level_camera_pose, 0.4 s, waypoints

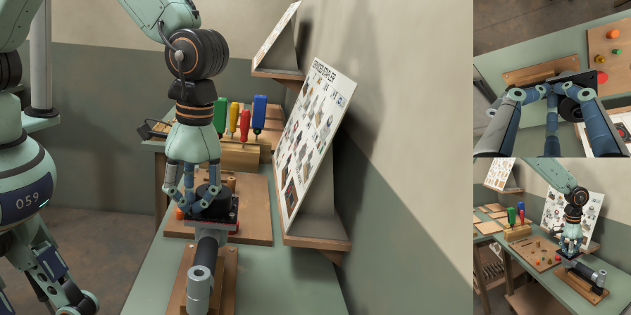R -56 310 552, -1 100 0, 74 1 68, 5, tips 0 -10 146, 10 5 146, -9 6 146. Base. Camera 466, 3 37 93, 100 -8 0
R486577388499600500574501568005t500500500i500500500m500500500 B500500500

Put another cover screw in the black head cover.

R486579388499600500574501568000t500508496i488494493m512494493
